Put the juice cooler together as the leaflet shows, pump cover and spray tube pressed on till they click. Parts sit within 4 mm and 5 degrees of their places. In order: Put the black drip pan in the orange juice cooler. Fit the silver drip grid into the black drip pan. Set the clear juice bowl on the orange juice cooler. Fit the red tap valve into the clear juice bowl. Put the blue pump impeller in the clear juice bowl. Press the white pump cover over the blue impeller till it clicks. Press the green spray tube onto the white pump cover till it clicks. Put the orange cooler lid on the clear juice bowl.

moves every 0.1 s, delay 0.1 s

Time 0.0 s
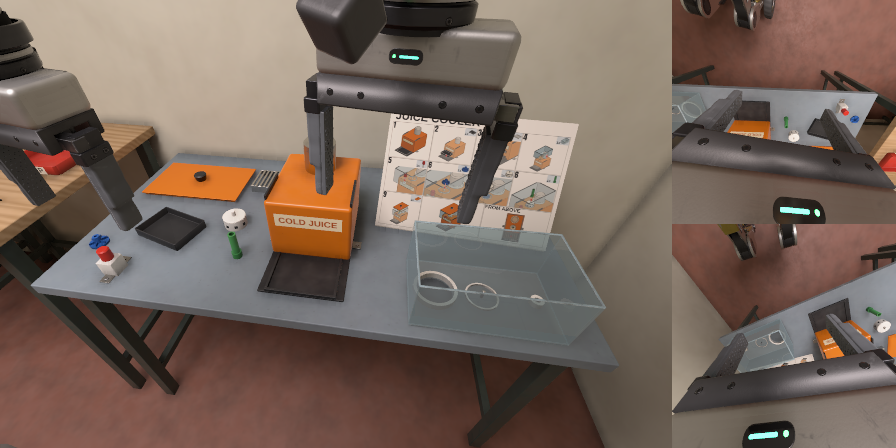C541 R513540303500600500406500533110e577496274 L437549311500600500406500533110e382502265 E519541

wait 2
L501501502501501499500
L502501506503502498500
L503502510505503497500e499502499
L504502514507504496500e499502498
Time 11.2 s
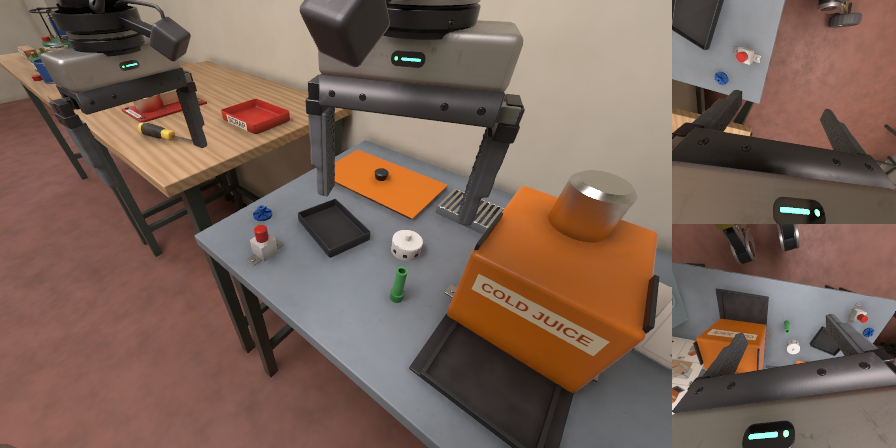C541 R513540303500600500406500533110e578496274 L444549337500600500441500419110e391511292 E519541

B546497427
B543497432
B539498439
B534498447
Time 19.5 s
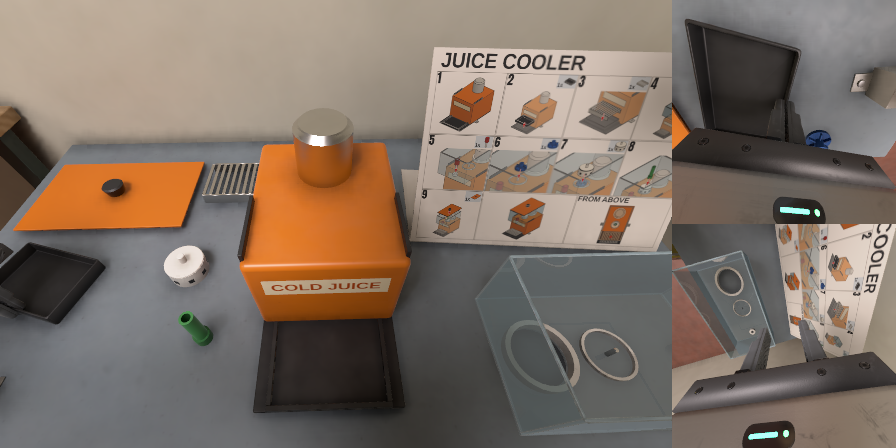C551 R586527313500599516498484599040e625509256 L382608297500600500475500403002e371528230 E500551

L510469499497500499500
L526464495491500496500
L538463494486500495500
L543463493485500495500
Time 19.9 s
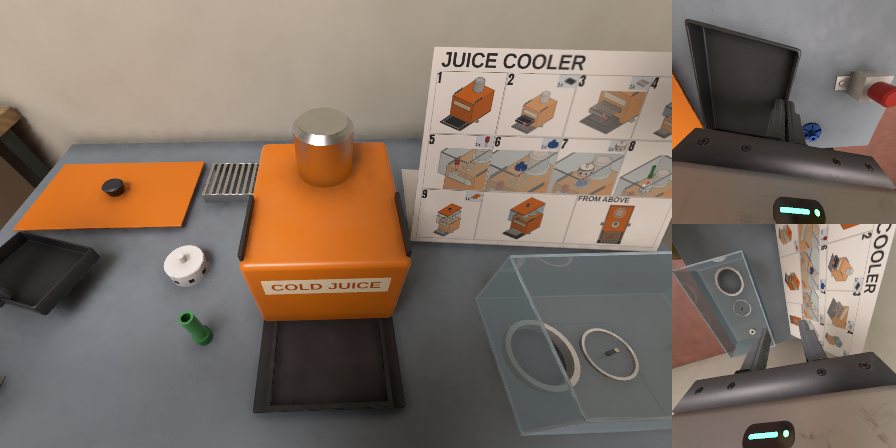C551 R586527313500599516498484599040e625509256 L387597296502600494475495403002e371527230 E500551

L545463492485500495500
L545463491486500494500
L545464490486500494500
L546464490487500495500
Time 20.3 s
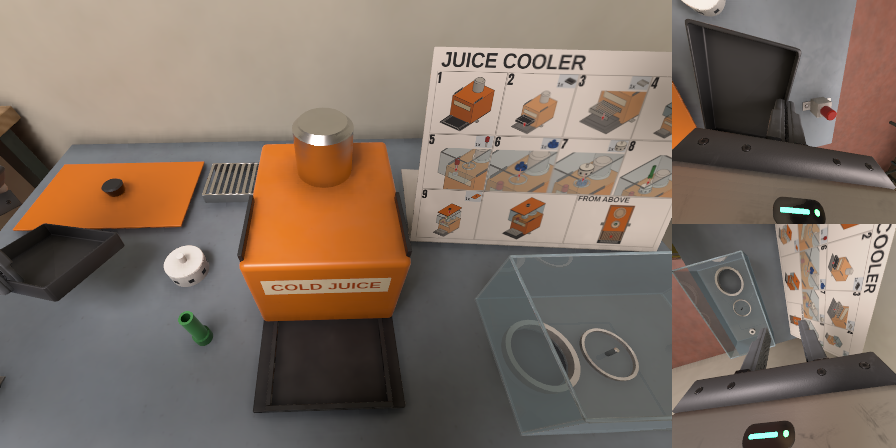C551 R586527313500599516498484599040e625509256 L405581293509596474474477406002e371528241 E500551

L546465490488499496500
Re500500500 L546466490489499496500e508493531
L546467489490499496500
L546467489492499497500
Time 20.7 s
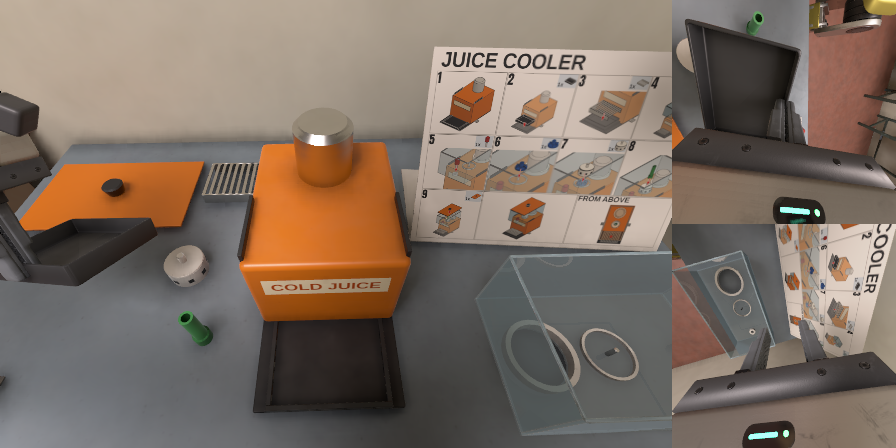C551 R586527313500599516498484599040e625509256 L425566288515589457472462412002e374527255 E500551

L547469488493499497500
L548470488494499498500
L548472487495499499500
L548474486497498499500e520485530
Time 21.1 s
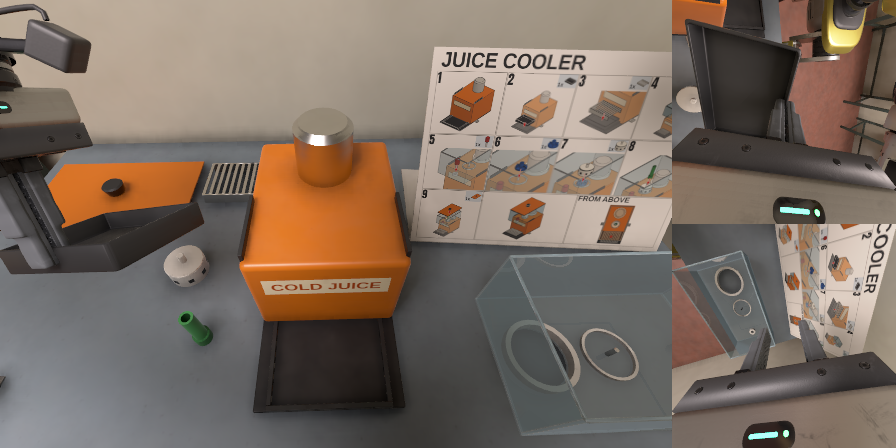C551 R586527313500599516498484599040e625509256 L445552283518583448472454416002e380524269 E500551

L549476484498498499500e523481529
L550479483499498500500
L550484482501498501500
L550489481503497502500
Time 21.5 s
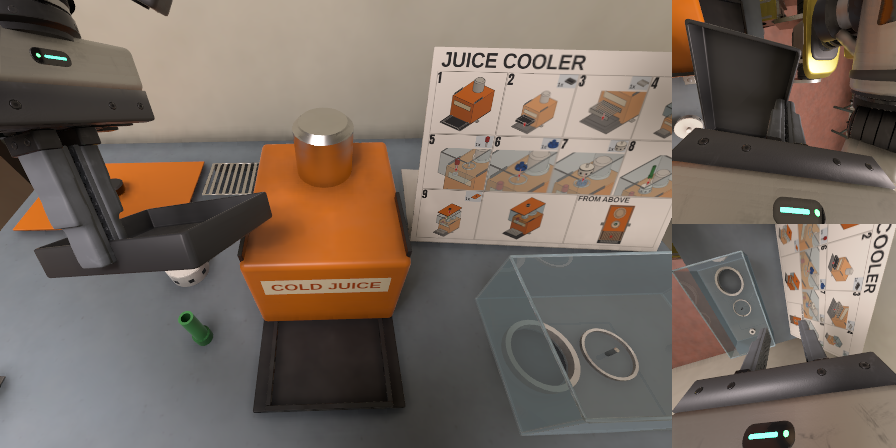C551 R586527313500599516498484599040e625509256 L466542276519582446473451417002e390516282 E500551

L551496479504496503500
L550504478505496503500
L546516479507496504500
L541529481508495504500
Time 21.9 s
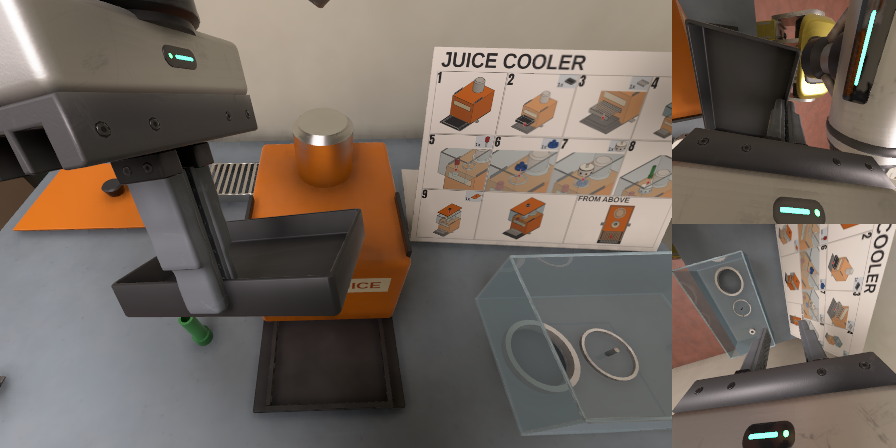C551 R586527313500599516498484599040e625509256 L487540267517585451479454414002e407508294 E500551

L533541485510494505500
L523549490511494505500
L514554496512495505500
L507557502513495505500
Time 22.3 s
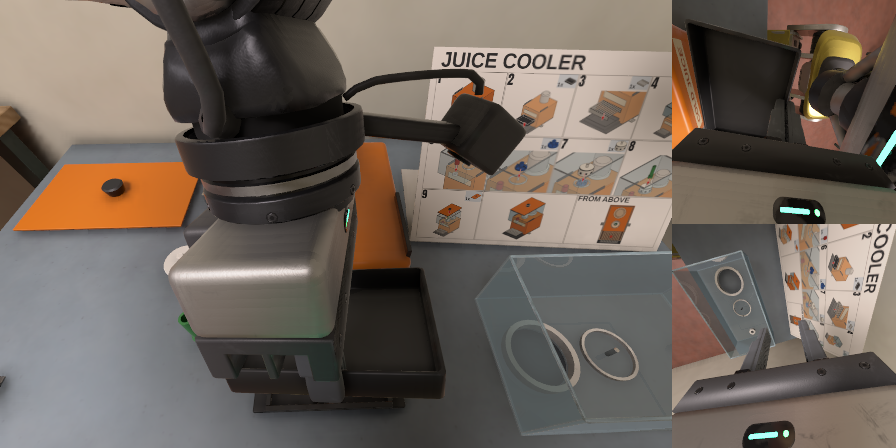C551 R586527313500599516498484599040e625509256 L501556260512592463490465407002e425503300 E500551

L501557507514495505500
L497556510515496505500e531497503
L494555513515496505500e533499503
L492552515515496506500
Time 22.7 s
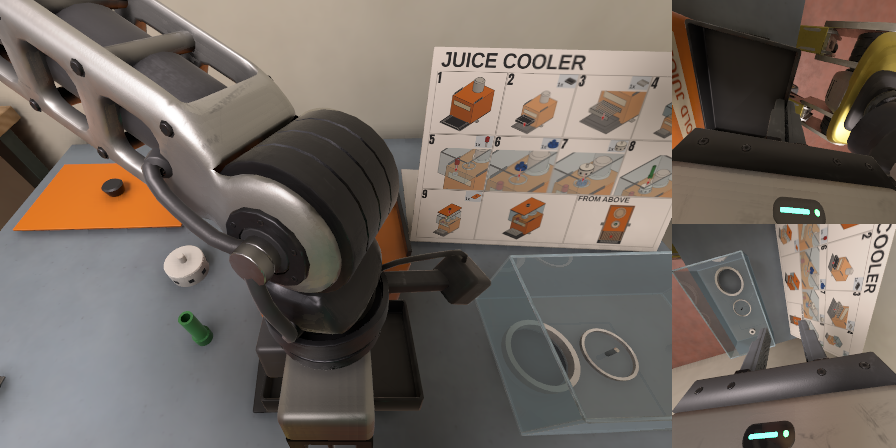C551 R586527313500599516498484599040e625509256 L502580262506598483498483402002e438502303 E500551

L492544513511497504500
L495534508507499502500
L498521504
hold
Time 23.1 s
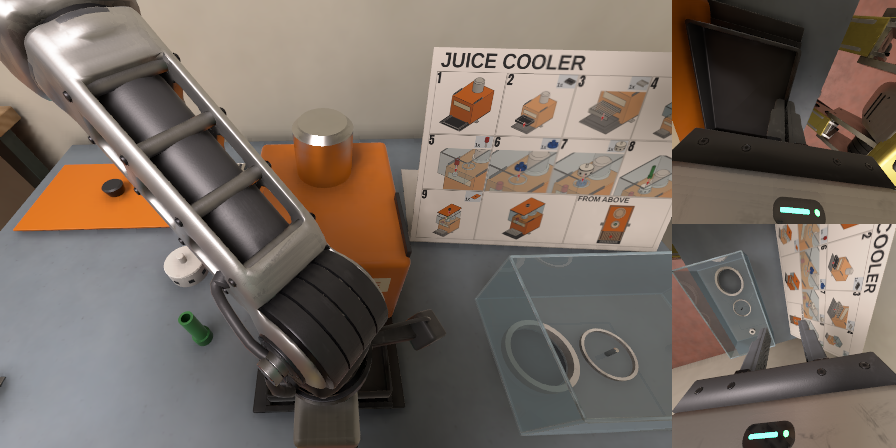C551 R586527313500599516498484599040e625509256 L499599267500600499503499400002e450506304 E500551

L500501501501500500500
hold
hold
L500502500500500501500
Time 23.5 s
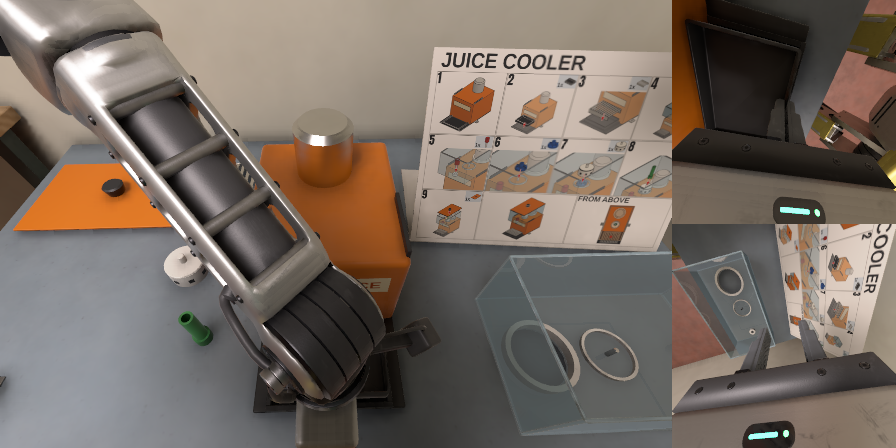C551 R586527313500599516498484599040e625509256 L499602267500600500503500400002e451508305 E500551

L499505501
L499507501501499501500
L500508500
L500508500
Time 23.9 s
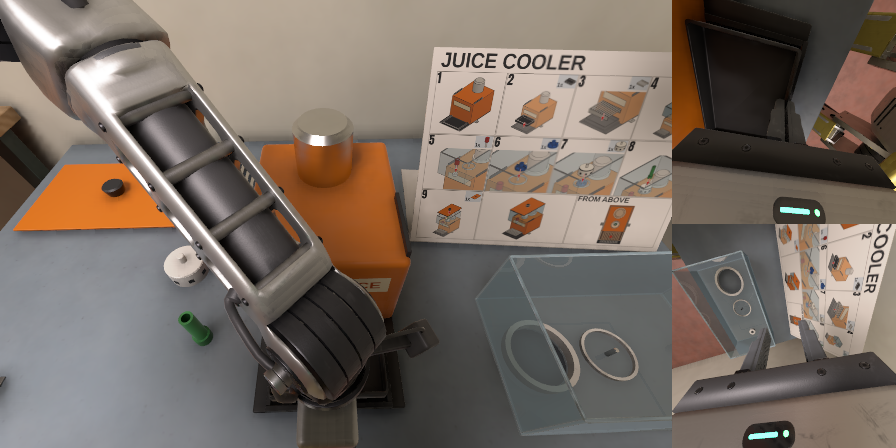C551 R586527313500599516498484599040e625509256 L499603268499600500503500400002e452509305 E500551

L500508500
hold
hold
hold
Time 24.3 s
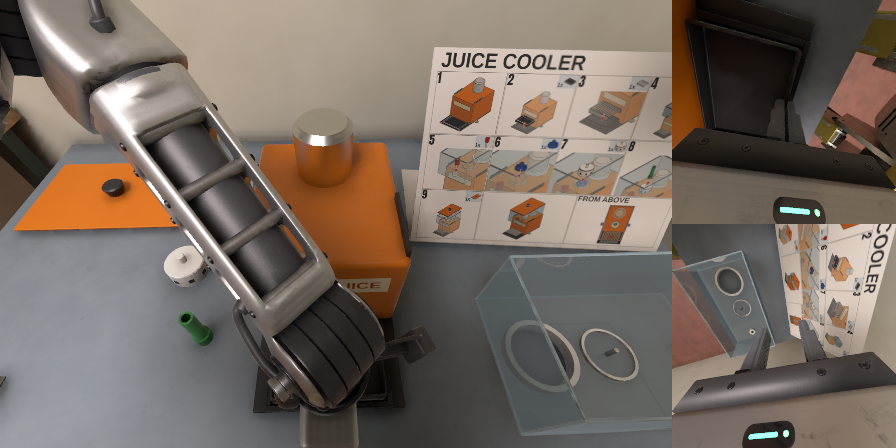C551 R586527313500599516498484599040e625509256 L499607267499600501503501400002e453511305 E500551

L500500500500500500524
L500498500
L500487500
L500473501e491478495
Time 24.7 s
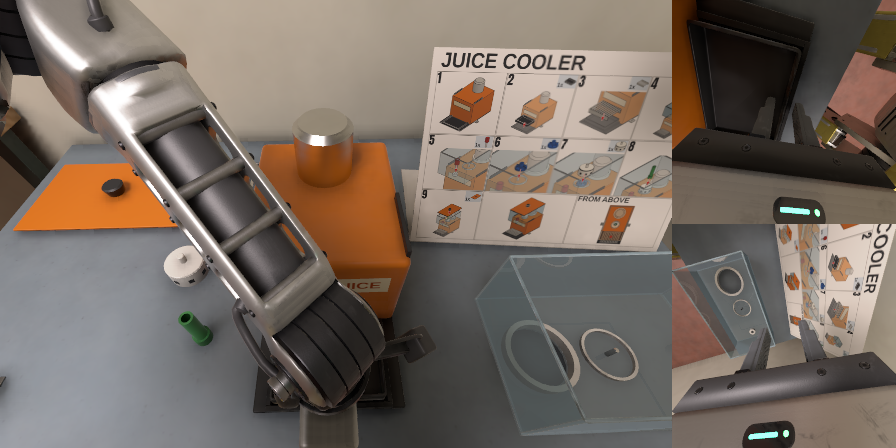C551 R586527313500599516498484599040e625509256 L499606267499600501503501400026e453511305 E500551

L500458503500499499500
L501449505500500498500
L500445507500500496500
L499444507500500495500
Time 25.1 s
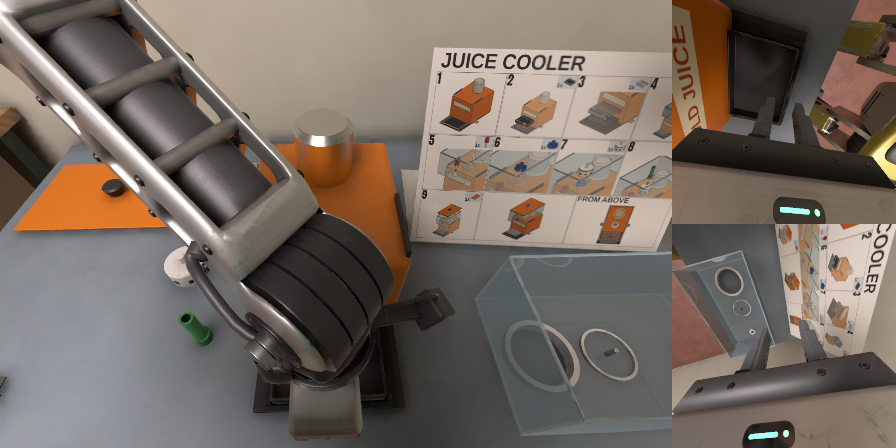C551 R586527313500599516498484599040e625509256 L499587269501600501504501400026e446500302 E500551

L497444508500500495500
L495445509500501495504
L492446511500501493500
L486449513500500491514e448497477
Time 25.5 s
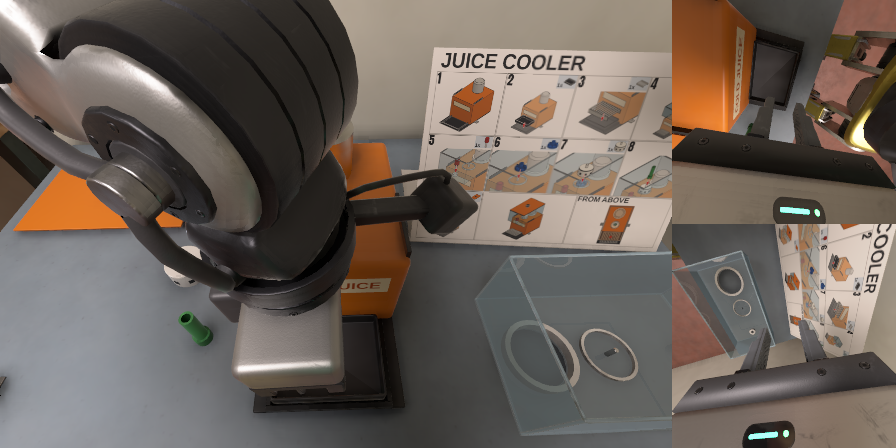C551 R586527313500599516498484599040e625509256 L497563273510600501503501400030e428491296 E500551

L476459519500500489500e438510474
L467472524500500487512
L462492529499500488500
L461509532500501490511
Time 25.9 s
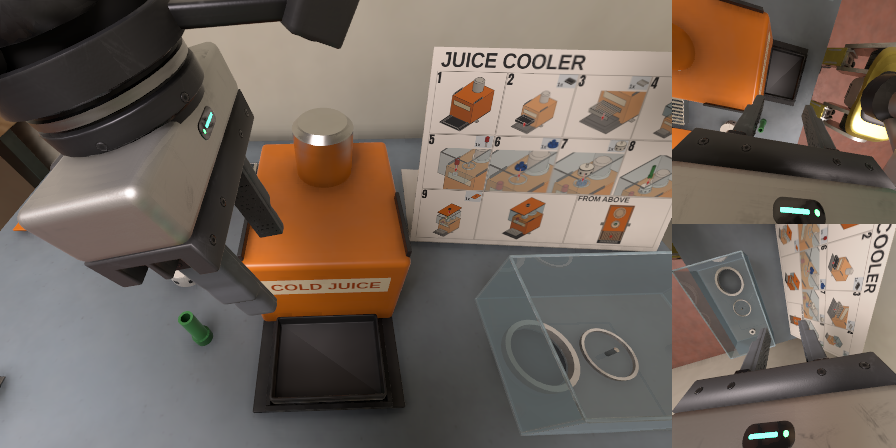C551 R586527313500599516498484599040e625509256 L486548281527596502504501400054e403495285 E500551

L463521534500501492500
L464526535500500493512
L467528536500500495500
L469528537501500496511
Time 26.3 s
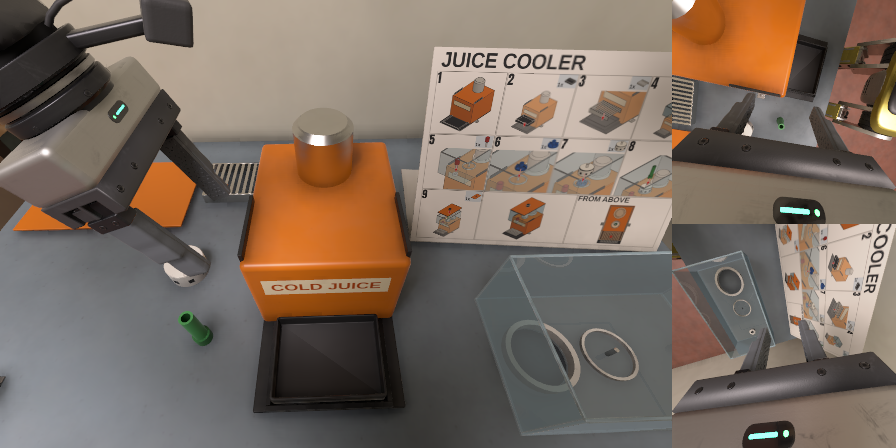C551 R586527313500599516498484599040e625509256 L470557296538592501503499400077e383513272 E500551

L470529538501500497500
L470528539501500497511e494511490
L472527541501500497500
L473526542501500497509
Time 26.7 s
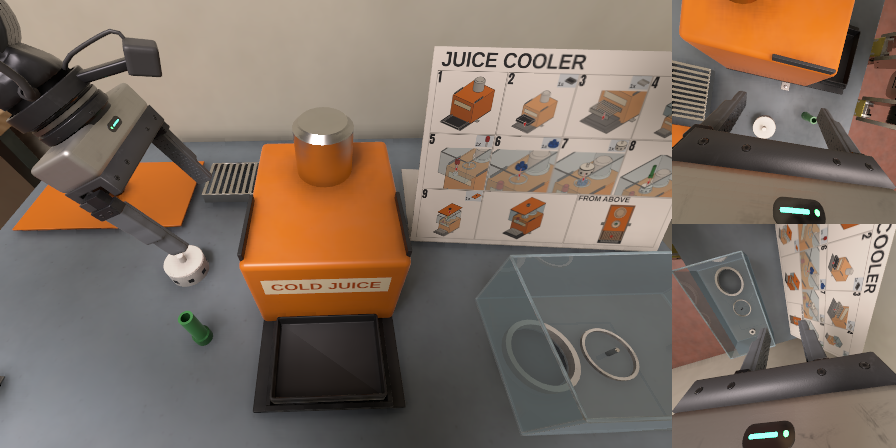C551 R586526313500599516498484599040e625509256 L458569312543590501503500400099e378521266 E500551

L474526542500500498500
L475525544500500499500
L476523546501500499500
L476522546501500499500
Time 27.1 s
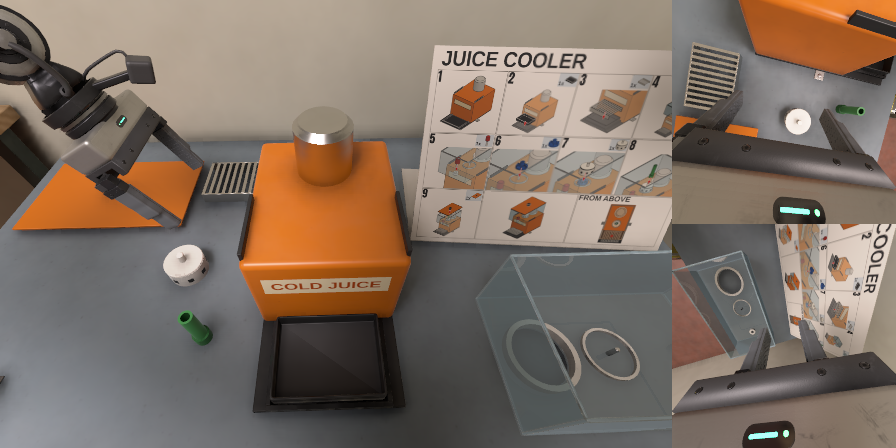C551 R586526313500599516498484599040e625509256 L446579331546589501502500400108e380525269 E500551

L477520547
L478519548500500499500
L480518548
L482516546
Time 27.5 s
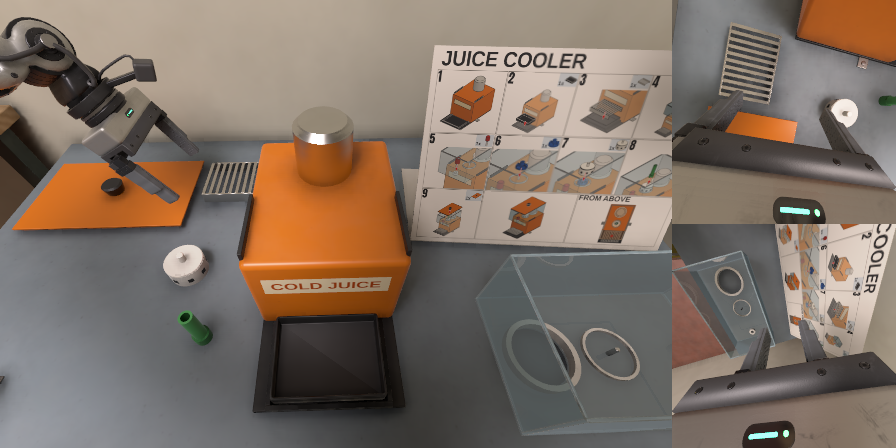C551 R586526313500599516498484599040e625509256 L436588350548588501502499400108e387530280 E500551

L486512537
L491507527
L496503514
hold
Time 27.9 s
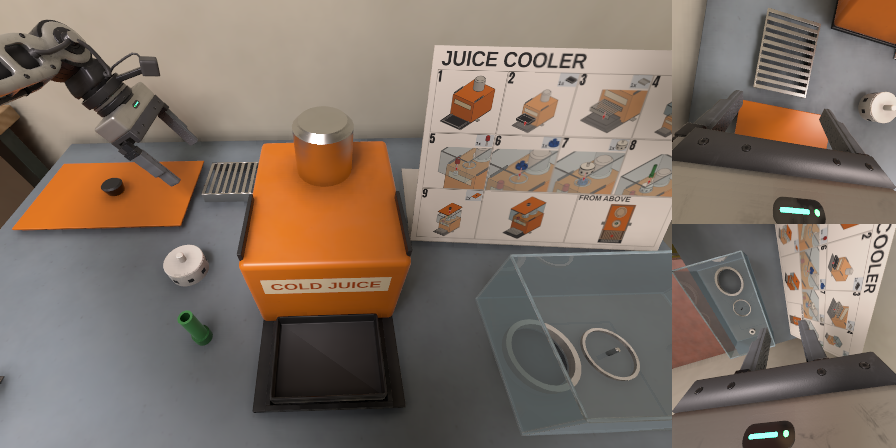C551 R586526313500599516498484599040e625509256 L430593364548588501502500400108e400534292 E500551

hold
hold
L500500501
L504505501500499499500
L511515502
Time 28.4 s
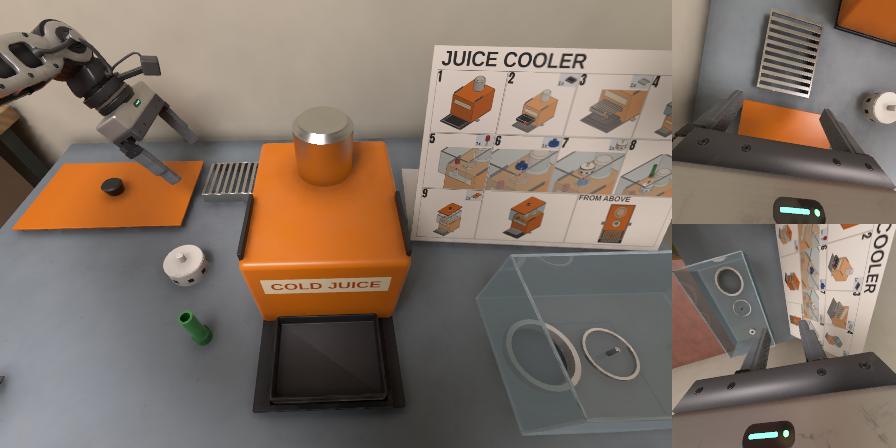C551 R586526313500599516498484599040e625509256 L430593365548588501503500400108e401534293 E500551

L515523503e510508506
L516527502
L514524501501500500500
L511520500
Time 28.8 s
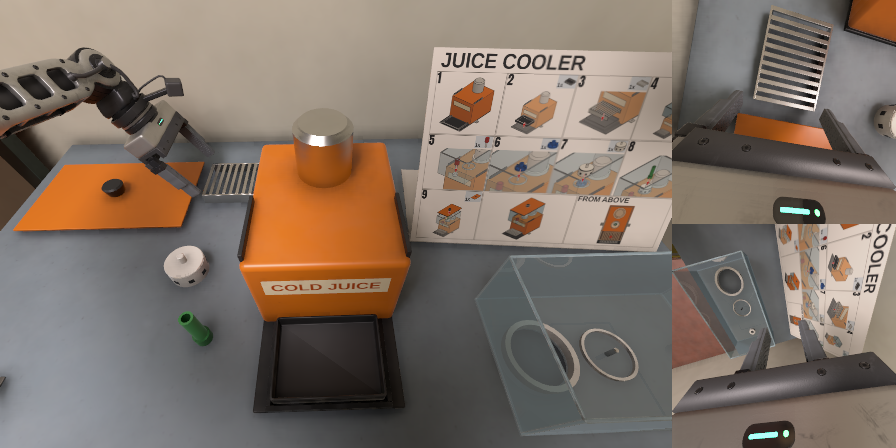C551 R586527313500599516498484599040e625509256 L436604366549587501503500400108e404538295 E500551

L507512501
hold
hold
hold
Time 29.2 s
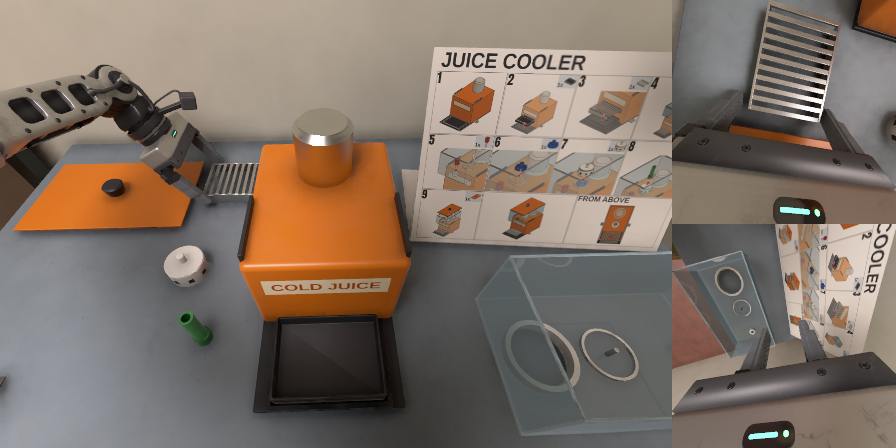C551 R586527313500599516498484599040e625509256 L439608366549587502503500400108e406541295 E500551

L500500500500500500472
hold
hold
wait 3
L500488499
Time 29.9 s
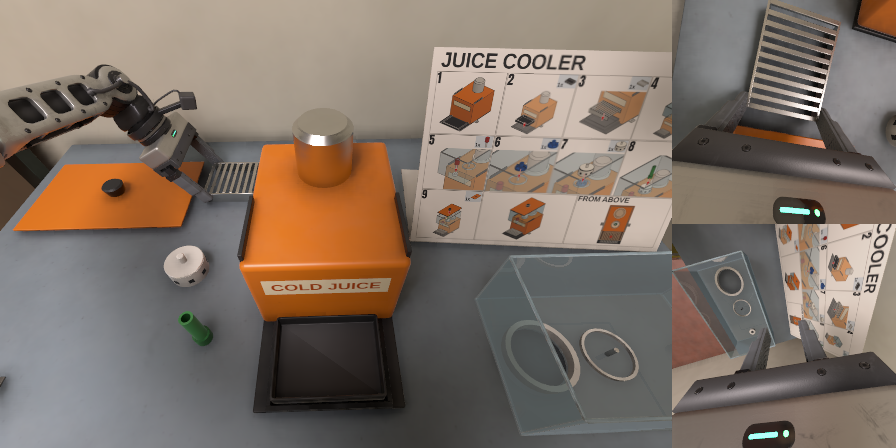C551 R586527313500599516498484599040e625509256 L439608366549587502503500400093e406541295 E500551

L498476498
L492465491500500503500
L486462482499501505500
L485462475500501505500
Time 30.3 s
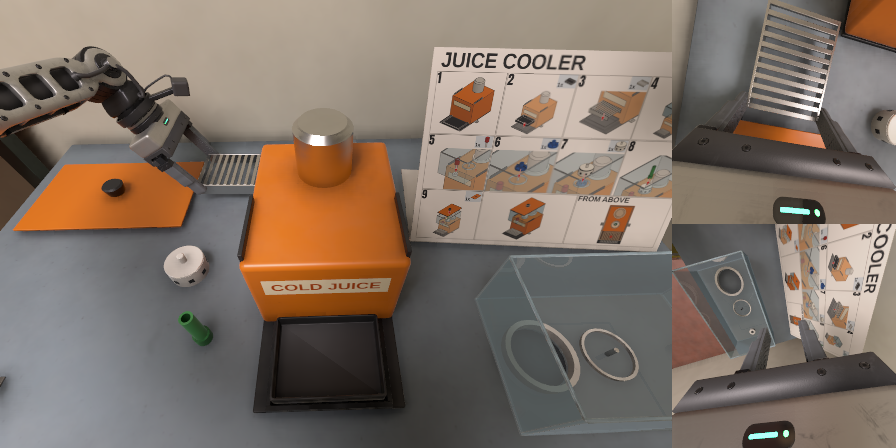C551 R586527313500599516498484599040e625509256 L438599364547588502503500400093e402536293 E500551

L487465473500500504500
L491472477
L495480484
L498490492
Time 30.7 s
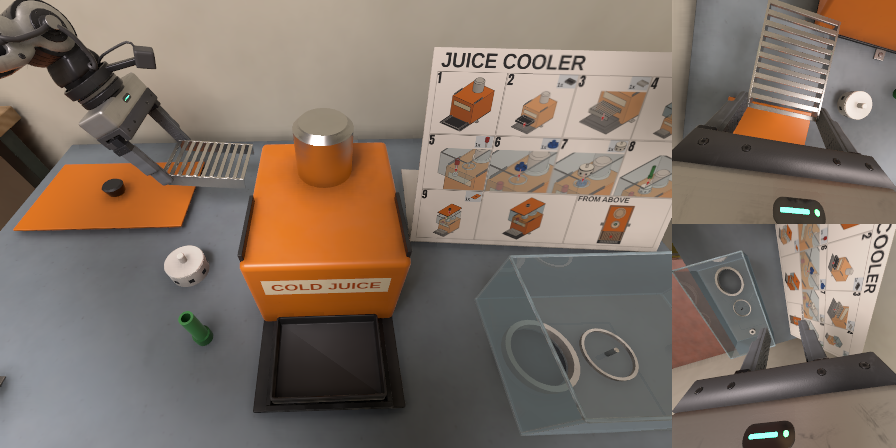C551 R586527313500599516498484599040e625509256 L432585354541591502503501400093e390528284 E500551

hold
hold
hold
B499500500
B491500501
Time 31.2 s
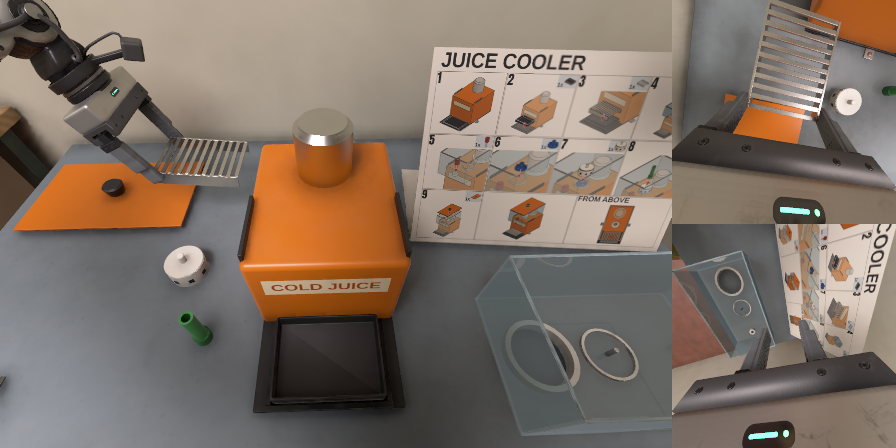C551 R586527313500599516498484599040e625509256 L431582352541591502503501400093e389527282 E500551

B478500503
B462500505
B450500506
B444500506
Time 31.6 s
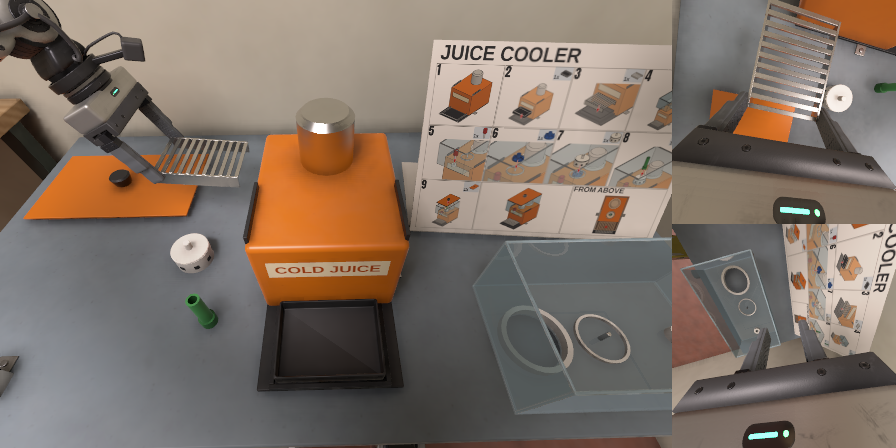C551 R586527313500599516498484599040e625509256 L432582352541591501503500400093e389527282 E500551

B443499507
B448499506
B457500505
B470500504
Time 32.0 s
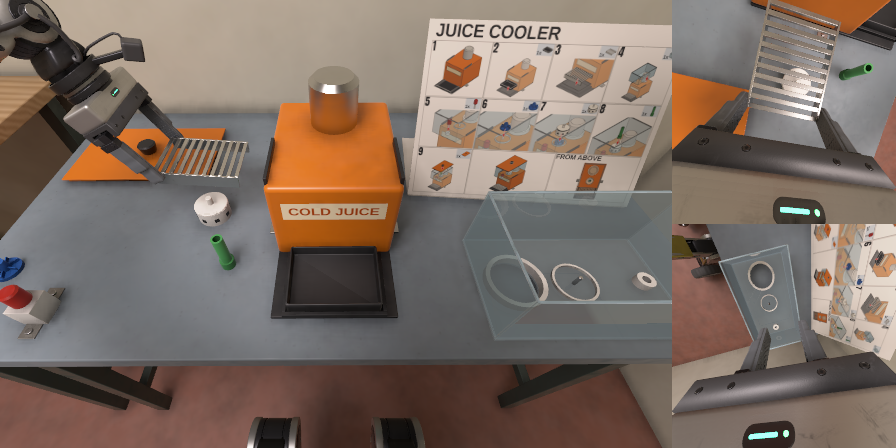C551 R586527313500599516498484599040e625509256 L431582352541591502503501400093e389527282 E500551

L500501501 B486500502
hold
hold
hold
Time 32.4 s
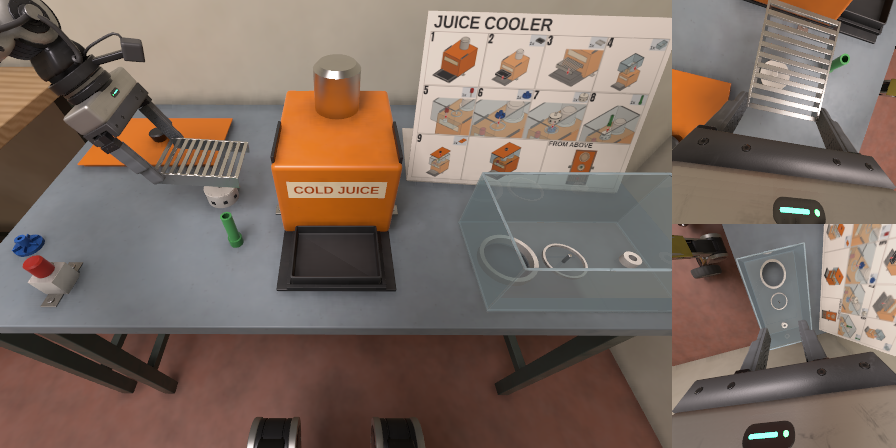C551 R586527313500599516498484599040e625509256 L432582352541591502503501400093e389527282 E500551

hold
hold
hold
L500498488
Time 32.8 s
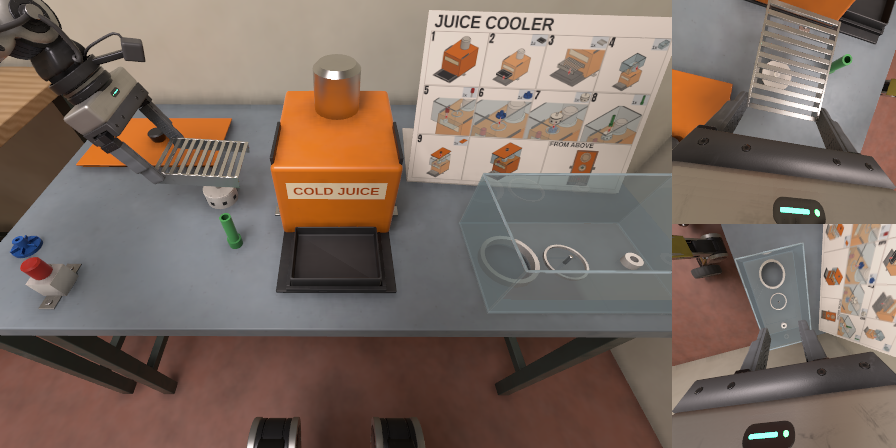C551 R586527313500599516498484599040e625509256 L432582352541591502503500400093e389527282 E500551

L501495475500500501500
L503492462500500502500
L506492454500501503500
L510493450499501503500
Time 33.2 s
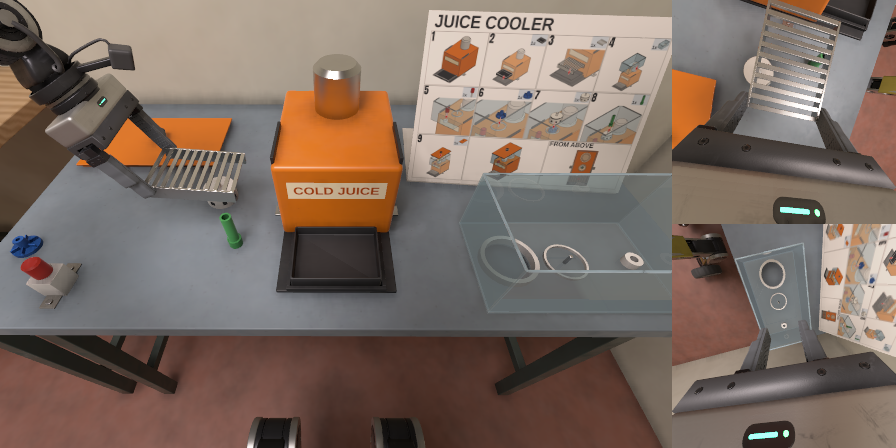C551 R586527313500599516498484599040e625509256 L432580340539592502503501400093e383526275 E500551

L515494450499500502500
L523496454499500502500
L530498460499501503500
L539502470499501503500e504495508
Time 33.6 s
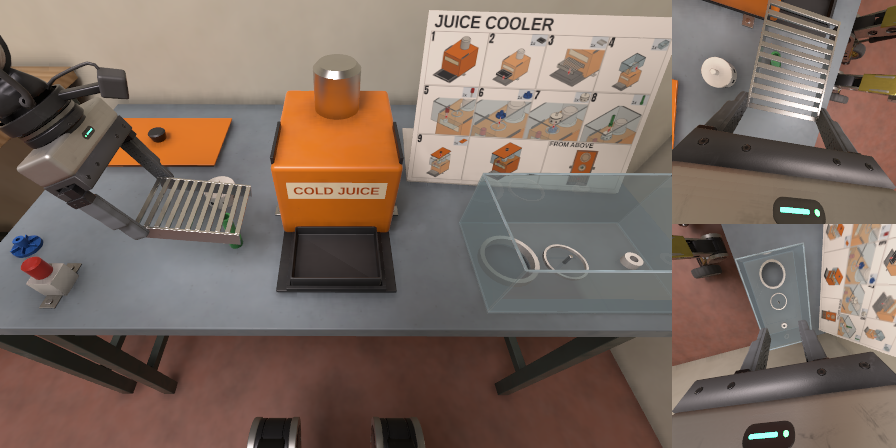C551 R586527313500599516498484599040e625509256 L440578320535594502502501400093e377526263 E500551

L546506481e511494522
L549510494500501502500
L549512504500501503500
L545513513500500504500
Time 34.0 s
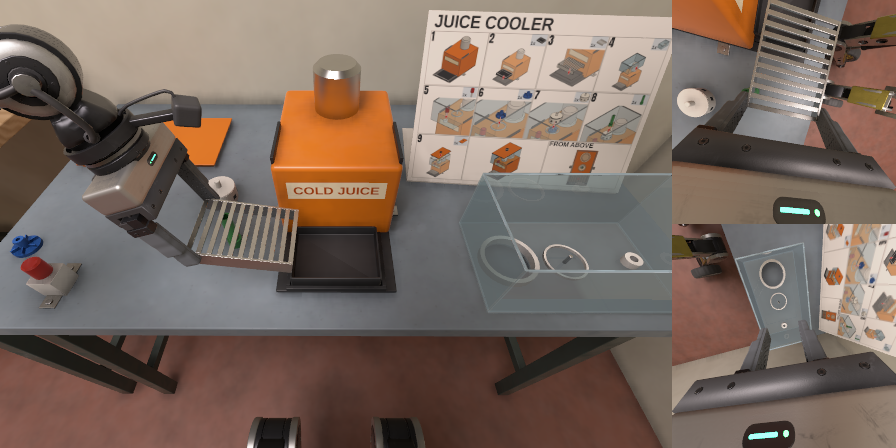C551 R586527313500599516498484599040e625509256 L459581314531595501501501400093e381524271 E500551

L539513517500500505500
L525515514500501505500
L512517507500501503500
L503511503500500501500
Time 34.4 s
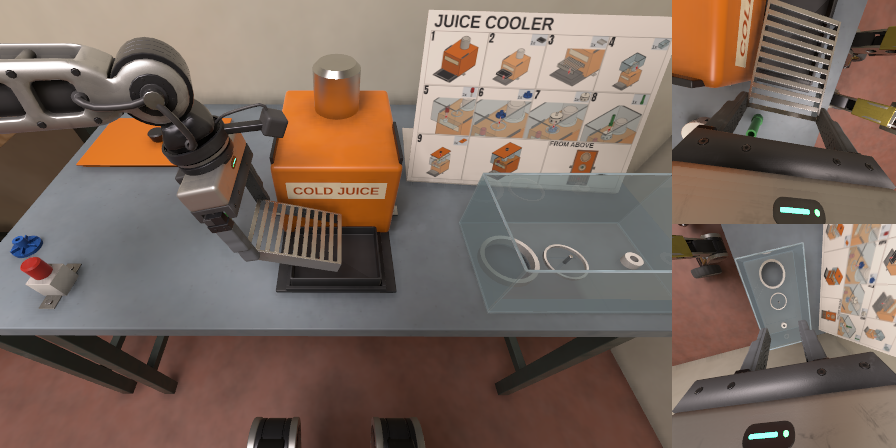C551 R586527313500599516498484599040e625509256 L473588319524597500500500400093e395524288 E500551

hold
hold
hold
L499502499
L498504499501499499500
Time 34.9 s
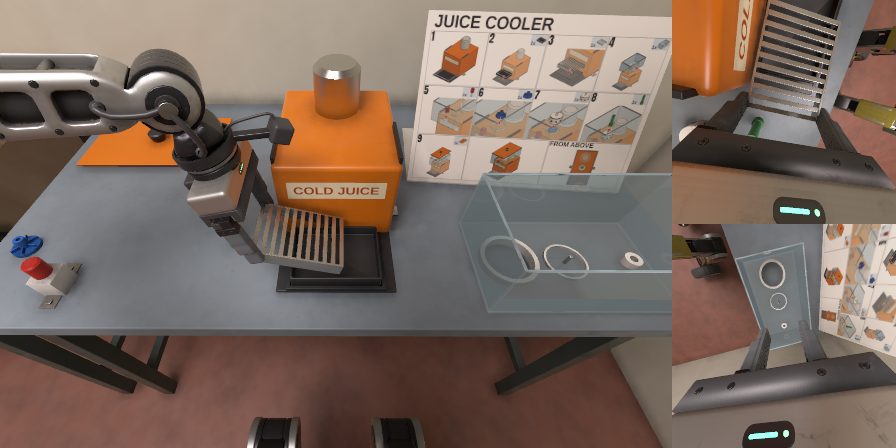C551 R586527313500599516498484599040e625509256 L474590320523597500500500400093e396525290 E500551

L499507499
L499509500500499500500
L500510500
L500510500
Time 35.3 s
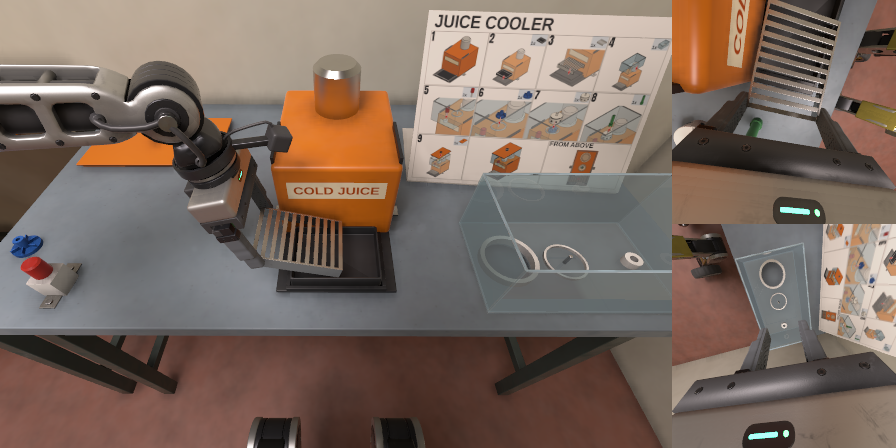C551 R586527313500599516498484599040e625509256 L473592319524597501502501400093e396527289 E500551

L499512500
L500512500
L500508500
hold
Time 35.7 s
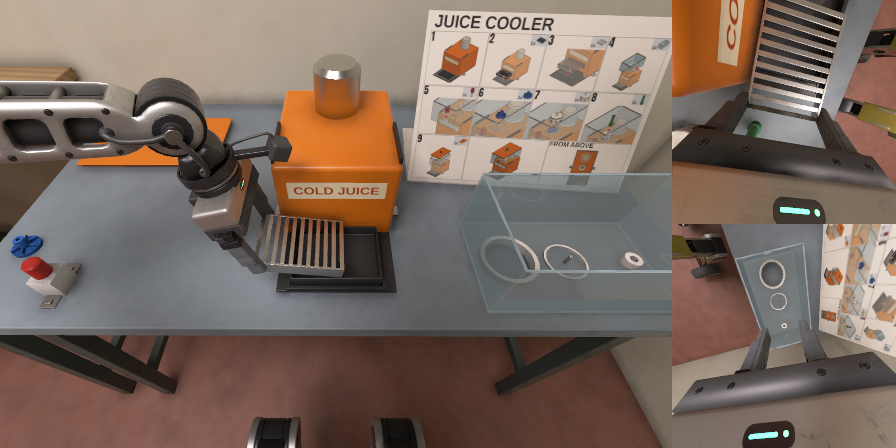C551 R586527313500599516498484599040e625509256 L473596319525597500502500400094e396529289 E500551

hold
L499501500501500501512
L498500500500500500500
L490498500500500500500e492495494
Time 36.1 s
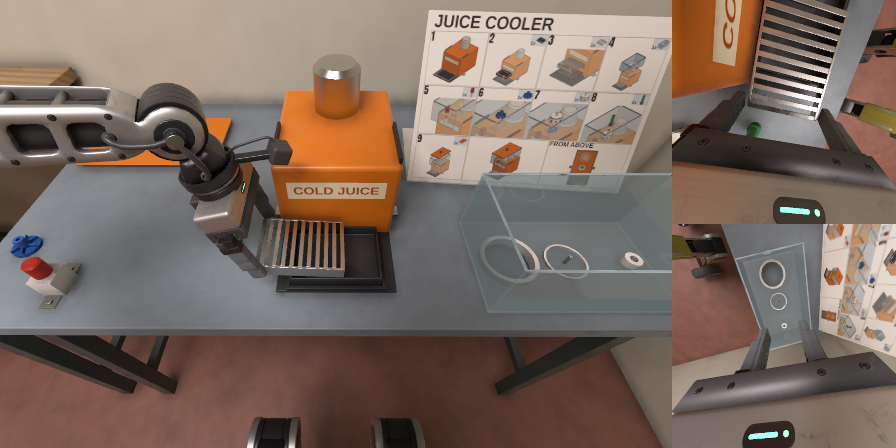C551 R586527313500599516498484599040e625509256 L473597319525597501502500400105e396529289 E500551

L482496500502499499500
L480496501506498497500
L484497501510497495500
L488497501512497494500
